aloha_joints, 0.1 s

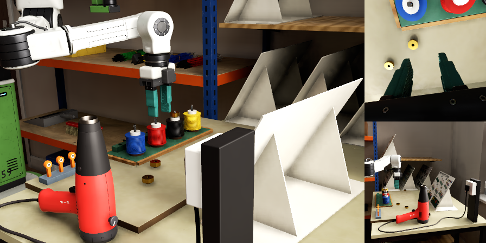R joints 51 85 -85 120 88 -96 68, 807 3 168, 0 1 -100, -1 100 1, 44. Torso joints 364. Base. Camera 1597 -909 484, -59 76 -28, 79 61 -3
[0.895, 1.486, -1.490, 2.094, 1.537, -1.676, 1.179, 0.47, 0.364, 0.000, 0.000, 0.000]

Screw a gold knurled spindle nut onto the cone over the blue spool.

[0.943, 1.494, -1.497, 1.991, 1.530, -1.666, 0.809, 0.47, 0.361, 0.000, 0.000, 0.000]
